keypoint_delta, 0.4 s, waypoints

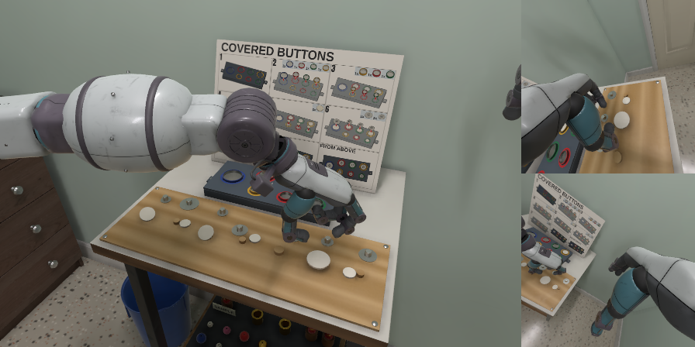R 272 160 306, 0 100 0, 34 0 94, 119, tips 21 -14 152, 30 130 154, 6 130 155. L 102 443 459, 2 100 0, -99 2 -17, 24, tips 24 -27 133, 25 -89 136, 9 -54 93. Camera 486, 0 55 83, 100 1 0

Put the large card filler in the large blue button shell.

R500500501501500499501500499 L499520484494500497502500504t500500500i500501500m499500500
